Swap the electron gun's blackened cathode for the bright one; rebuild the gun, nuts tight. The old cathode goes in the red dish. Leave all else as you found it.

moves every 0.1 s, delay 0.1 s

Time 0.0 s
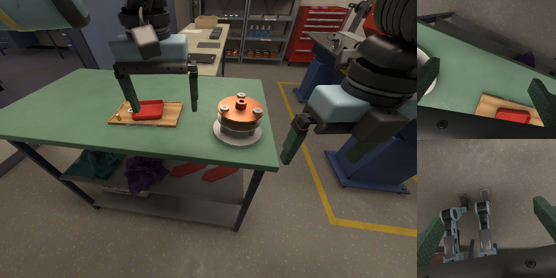C545 R548557295500600500600500505110e621514272 L476546320500600501400500495110e411505281

hold
R500497500e499508505 L500497500e500505504
R500489500e498517513 L500489499e500511509
R500481500501500500500e495518517 L500480500501500500500e501509510
R500475500e492512515 L500474500e504502508
R500473499e490508513 L500472499e506498506
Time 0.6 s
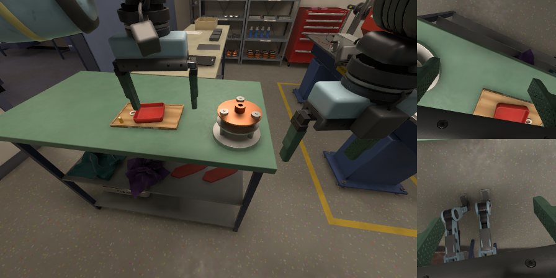C545 R548556297500600502600500505110e619527280 L476545322500600502400500495110e411514286

R501474500e488505511 L500474500e507495504
R501480501e492498506 L500480501e505493503
R500489501e497491499 L500489501e504496501
R500497501499500500500 L500498501499500500500e503503503
R500501500 L500502501e502505502
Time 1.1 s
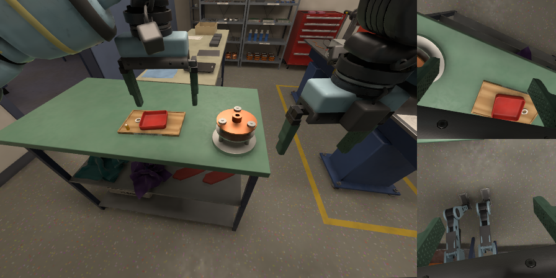C544 R548558301500600501600500505110e616537287 L476547326500600501400500495110e414524292

Le501503501
hold
hold
B501500499
B508502492
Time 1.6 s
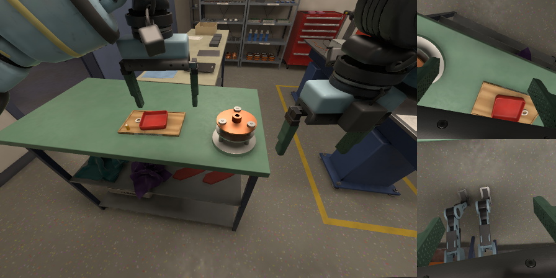C545 R548558301500600501600500505110e616537287 L476547326500600501400500495110e414524292

B521504481
B536506468
B548508458
B556509450
B560510446
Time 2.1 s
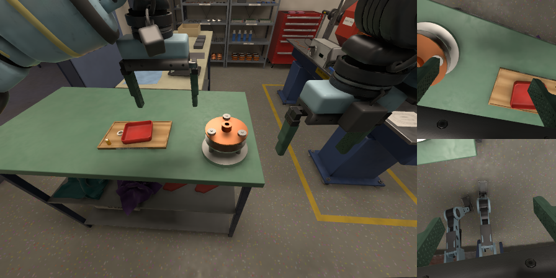C545 R548558301500600501600500505110e616537286 L476547326500600501400500495110e414524292

B560510446
B555509450
B547507457
B537506466
R501499497 B524504478
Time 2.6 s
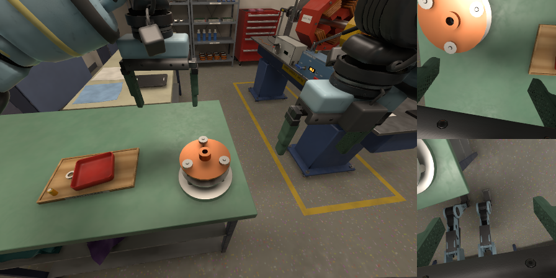C545 R548558301500600500600500505110e615537285 L476547326500600500400500495110e413524288

hold
hold
hold
hold
L500501502
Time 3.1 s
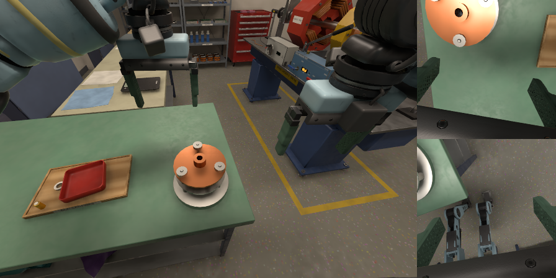C544 R548557301500600501600500505110e616537287 L476547326500600501400500495110e414524293

hold
hold
hold
hold
hold
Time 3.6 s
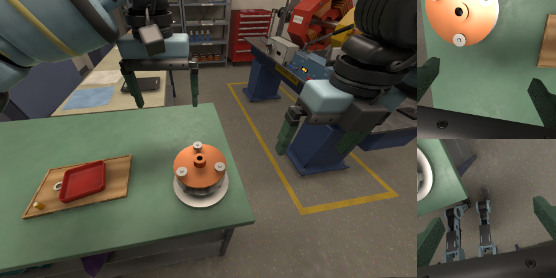C545 R548558301500600501600500505110e616537287 L476547326500600501400500495110e414524292

R506500500e506495494 L503506501500505500460e500498499
R514500499499500500500e515491486 L507513500499511500460e500496500
R526500499e524489476 L512523500499519500460e501495499
R536500500500500500500e529489468 L517532502500527499460e504496500
R541500499e530491463 L520540503500531499461e509507505
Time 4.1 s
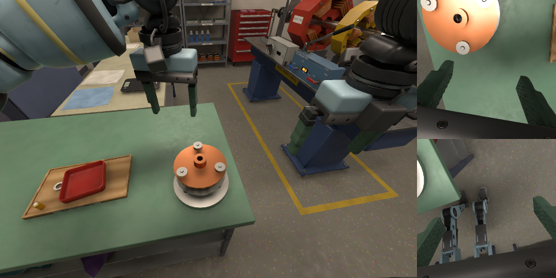C545 R558558301500600500600500505110e625533277 L480557327500600500402500522064e415522292

R539499499e526492464 L521541503500533500500e512516507
R530500500e518496473 L520541502500533500500
R519500500e510501485 L518537502500530499500
R508500500 L514527502501522499500
L509517502501514500500
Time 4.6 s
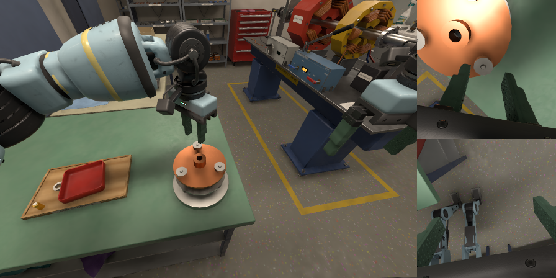C545 R572557301500600500600500505110e634531266 L490575328500600499426501567040e420530295

L504508500500507500500
L501502500
hold
hold
L498504499500506500500
L496508499500512500500
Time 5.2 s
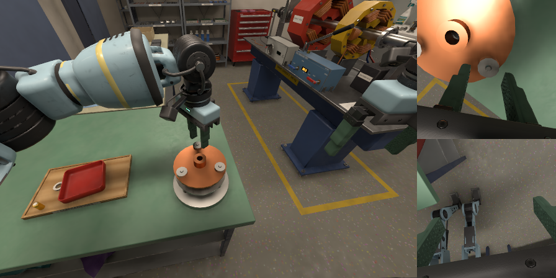C545 R572557301500600500600500505110e634532265 L491579329500600500433500574040e422533296

L497512499500510500500
L499513499
L500509500
L500503500
hold
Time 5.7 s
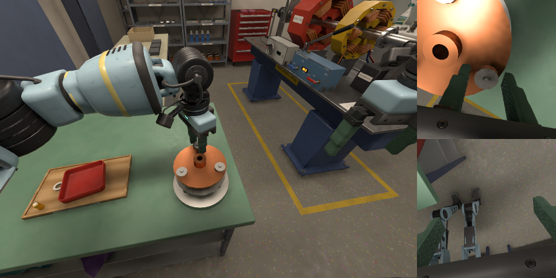C545 R572557301500600500600500505110e634532265 L490584328500600500442500582040e421536296

L500500500500500500460
L500500500
hold
hold
hold
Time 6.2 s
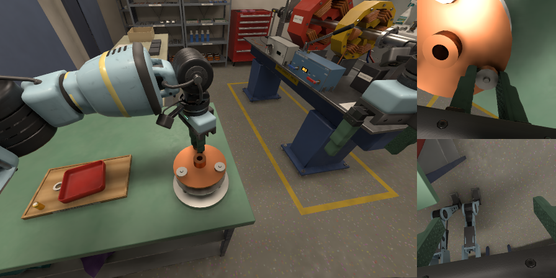C545 R572557301500600500600500505110e634532265 L490584328500600500442500582025e421536296

hold
L500500500500477500500
L500500500500454500500
L500500500500445500500
L500500500500444501500
L500500500499444501500
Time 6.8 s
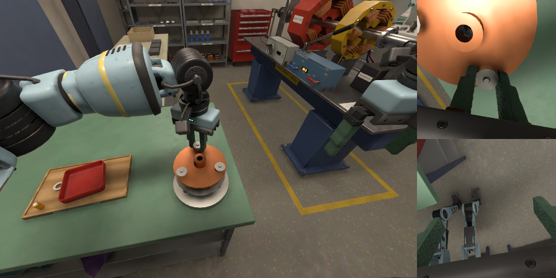C545 R572557301500600500600500505110e634532265 L490584328500600500402500521025e420535296

L500500500499444501500e500493499
L500500500500444501500
L500500500500444501500
L500500500499444501500
L500500500499444501500
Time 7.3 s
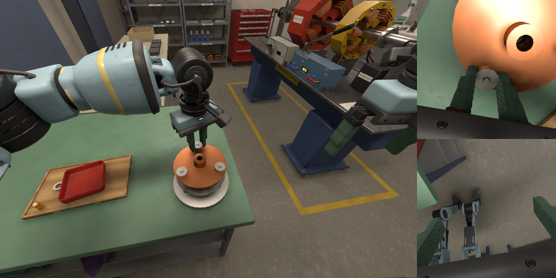C545 R572557301500600500600500505110e634531265 L490584328500600500425500434025e420533296

L500500500499444501500
L500500500500444501500
L500500500499444501500e502491499
L500500500499444500500
L500500500499444500500
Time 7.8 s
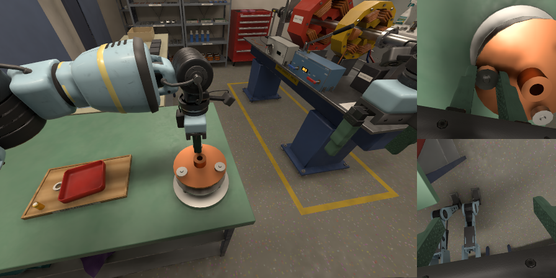C545 R572557301500600500600500505110e634531265 L490584328500600500530500404025e420530295

L500500500499444501500
L500500500499444501500
L500500500499444500500
L500500501500444500500
L500500501500444501500
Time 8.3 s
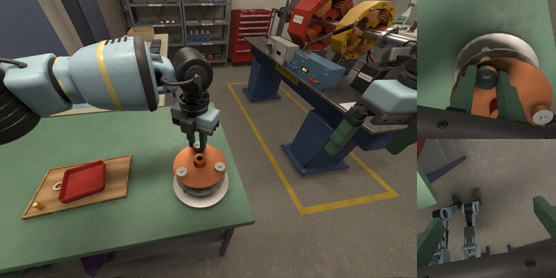C545 R572557301500600500600500505110e634531265 L490584328500600500594500467025e421528295

L500500501499444501500e502490498
L500500501499444501500
L500500501500444501500
L500500501500444501500
L500500500499444501500
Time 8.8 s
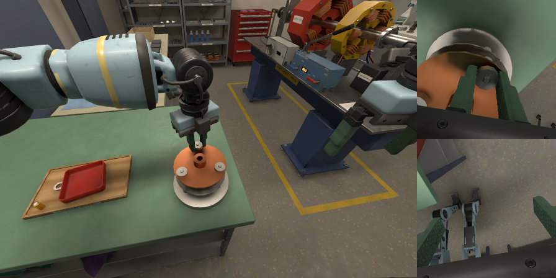C545 R572558301500600500600500505110e634532265 L490584328501600500576499565025e421524294

L500500500499445501500
L500500500499454501500
L500500500499466501510
L500500500499481501500
hold
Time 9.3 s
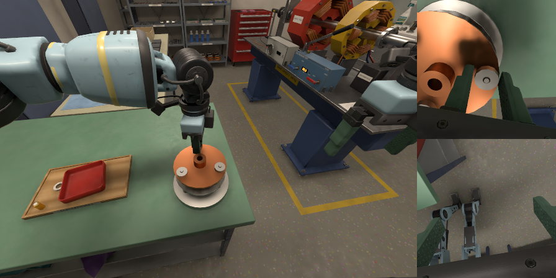C545 R572558301500600500600500505110e634532265 L490584328500600500503500600035e422521294

L500500500500499500500
hold
hold
L499499500500523500500
L500499500500547500500e499504501
L500500500500556499500
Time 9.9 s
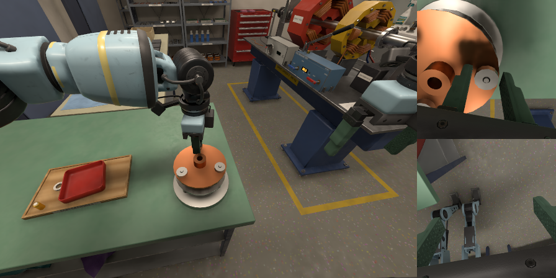C545 R572558301500600500600500505110e634531265 L490584328500600500525500597035e422522294

L500501500500556499500
L499501500500555500500
L500500501501555500500
L500500500500556499500
L500500500500556499500
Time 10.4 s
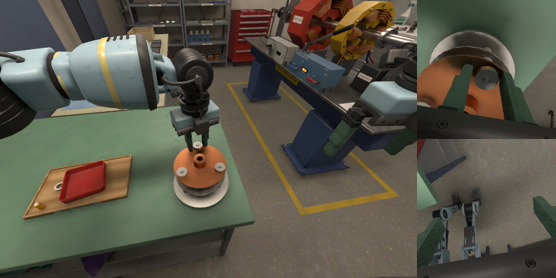C545 R572558301500600500600500505110e634532265 L490584329500600500593500538035e421526295

L500500500501556500500
L501500500501556500500e501503501
L501500500500556499500
L500500500500556499500
R500499500 L499499500500556499500
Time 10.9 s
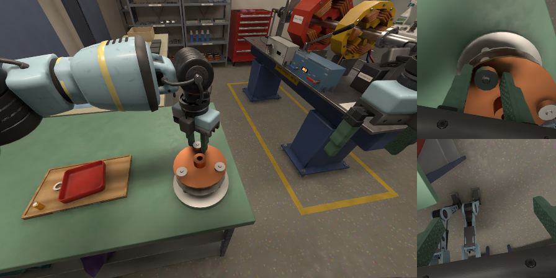C545 R572557301500600500600500505110e634532265 L490584328500600500579500439035e421529295

L500501500500556500500
L500500500501556500500e499503500
L500500500501556499500
L500500500500556499500
L500501500500556500500
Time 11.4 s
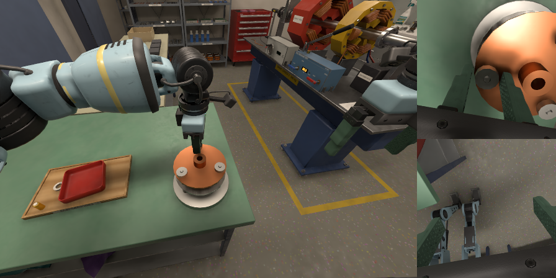C545 R572558301500600500600500505110e634532265 L490584328500600500487500401035e420532296

L501500500501556500500
L500500500500556500500
L500500500500556500500e500501500
L500500500500556499500
L500500500500556499500
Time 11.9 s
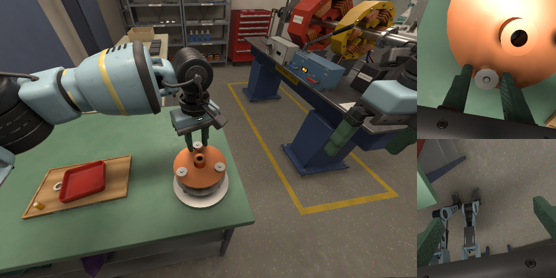C545 R572558301500600500600500505110e634532265 L490584328500600500408500461035e421534296

L500500500500556500500
L500500500501556500500
L500500500501554500500
L500500500500546499500
L500500500500534500500
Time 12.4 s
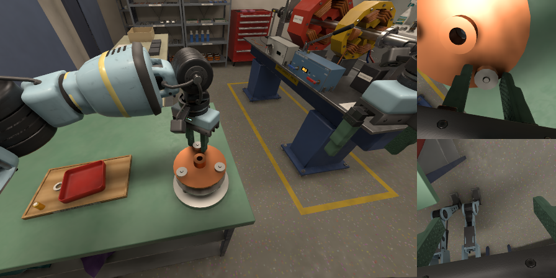C545 R572558301500600500600500505110e634532265 L490584328500600500419500559035e420536296

L500500500500518500500
L500500500500506500500
L500500500500501500500
L500500500500500500465
hold
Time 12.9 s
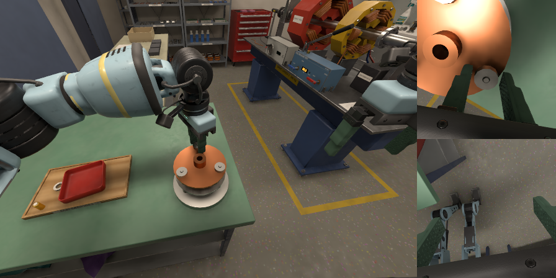C545 R572558301500600500600500505110e634532265 L490584328500600500443500582035e420537296

hold
hold
hold
hold
L500500500500477500500e501494500
L500500500500454501500
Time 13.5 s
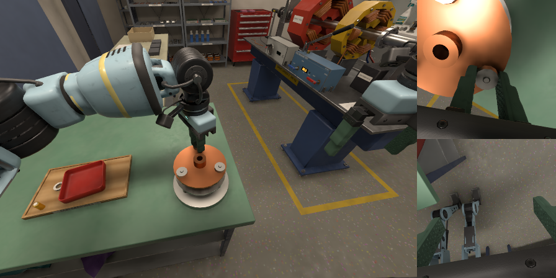C545 R572558301500600500600500505110e634532265 L490584328500600500432500574025e420536296

L500500500500445501500
L500500500500444501500
L500500500499444500500
L500500500499444500500
L500500500499444501500
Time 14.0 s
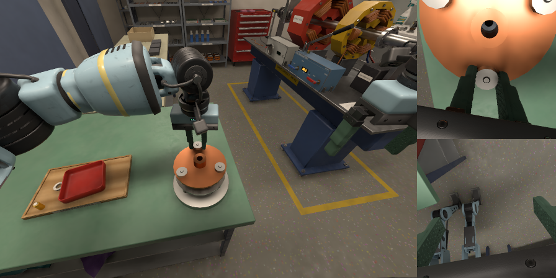C545 R572557301500600500600500505110e634532265 L490584328500600500400500490025e420535296

L500500500499444501500e500494499
L500500500500444501500
L500500500500444501500
L500500500499444501500
L500500500499444501500
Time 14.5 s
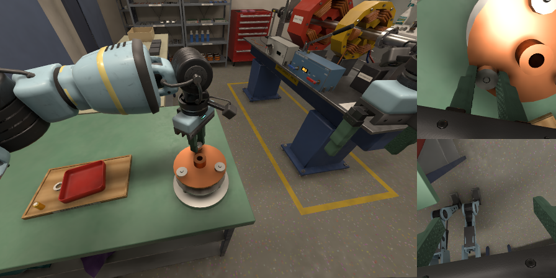C545 R572558301500600500600500505110e634532265 L490584328500600500468501405025e420532296

L500500500499444501500e501493499
L500500500499444500500
L500500500499444500500
L500500500499444501500
L500500500499444501500
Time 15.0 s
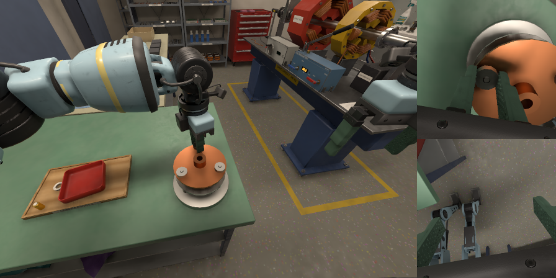C545 R572557301500600500600500505110e634532265 L490584328500600501557500418025e420530295

L500500500499444500500e501493499
L500500500499444500500
L500500500499443500500
L500500500499443500500
L500500500499444501500
